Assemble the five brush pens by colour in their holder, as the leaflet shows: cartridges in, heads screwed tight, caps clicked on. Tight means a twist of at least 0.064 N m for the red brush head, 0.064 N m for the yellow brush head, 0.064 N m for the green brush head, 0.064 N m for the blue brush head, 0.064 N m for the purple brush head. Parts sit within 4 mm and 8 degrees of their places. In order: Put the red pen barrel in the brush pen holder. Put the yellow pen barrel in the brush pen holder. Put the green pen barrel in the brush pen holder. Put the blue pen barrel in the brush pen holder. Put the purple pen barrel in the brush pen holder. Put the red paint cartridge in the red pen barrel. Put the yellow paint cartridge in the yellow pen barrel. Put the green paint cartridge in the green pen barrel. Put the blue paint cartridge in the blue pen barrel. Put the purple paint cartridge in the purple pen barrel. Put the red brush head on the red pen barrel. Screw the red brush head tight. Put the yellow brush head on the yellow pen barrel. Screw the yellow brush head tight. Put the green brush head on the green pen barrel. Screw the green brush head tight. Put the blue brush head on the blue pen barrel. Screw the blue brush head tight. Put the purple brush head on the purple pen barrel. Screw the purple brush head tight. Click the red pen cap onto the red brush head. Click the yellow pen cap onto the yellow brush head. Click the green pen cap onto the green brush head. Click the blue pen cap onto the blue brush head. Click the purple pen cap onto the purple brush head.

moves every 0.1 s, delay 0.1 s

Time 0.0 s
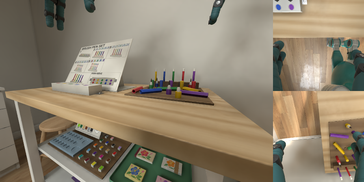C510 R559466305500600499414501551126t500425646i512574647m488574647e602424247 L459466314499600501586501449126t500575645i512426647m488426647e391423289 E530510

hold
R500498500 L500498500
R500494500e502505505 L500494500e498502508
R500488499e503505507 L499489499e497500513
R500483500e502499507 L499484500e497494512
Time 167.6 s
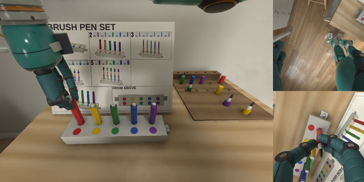C536 R461538290501600500459501591006t500488645i512506644m488516647e534486303 L398465237499600500592501540126t500575645i512426647m488426647e395416163 E476537

Rt500511496i500500499m500486495
Rt500504499i500500499m500495499
Rt500499500i500501500m500501500
Rt500498500i500502501m500502500
Rt500497499i500504500m500503499
Rt500496500i500506501m500503500
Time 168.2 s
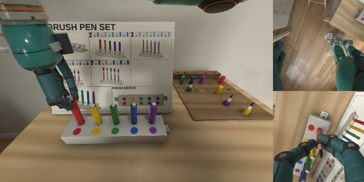C536 R461538290501600500459501591009t500486645i512506644m488518648e534486303 L398465237499600500592501540126t500575645i512426647m488426647e395416163 E476537

Rt500493500i500514502m500505500
Ri500515502m500502500
hold
R500500500i500504500
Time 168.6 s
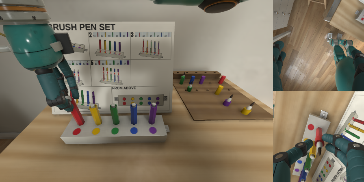C536 R461538291501600500459501591023t500480645i512518646m488522647e534486303 L398465237499600500592501540126t500575645i512426647m488426647e395416163 E476537

R500498500i500499500
R500488500t500499500
R500477500
R500469500
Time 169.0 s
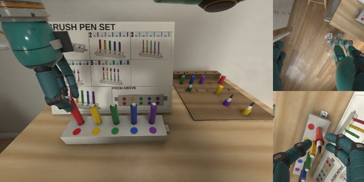C536 R461536291501600500459501591026t500478645i512521646m488522647e534485304 L398465237499600500592501540126t500575645i512426647m488426647e395416163 E476537

R503467500500499500500e501472506
R518476503500493500500e517472511
R537488506500486500500e535485514
R552502508500481500500
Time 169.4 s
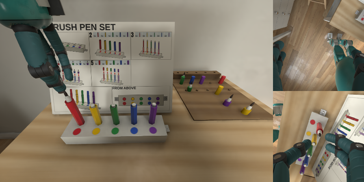C536 R463524291501600500458500591027t500478645i512521646m488522647e537475306 L398465237499600500592501540126t500575645i512426647m488426647e395416163 E476537

R561509510500478500500
R564512511500477499500
R563513510500477499500
R563514510500477499500
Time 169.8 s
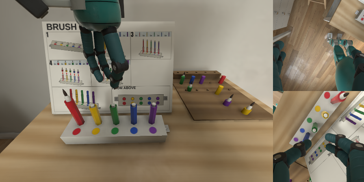C536 R489526295500600501430500572027t500478645i512521646m488522647e561476311 L398465237499600500592501540126t500575645i512426647m488426647e395416163 E476537

R564514511500477499500
R563513511500477500500
R563513510500476500500
R564513510500476499500
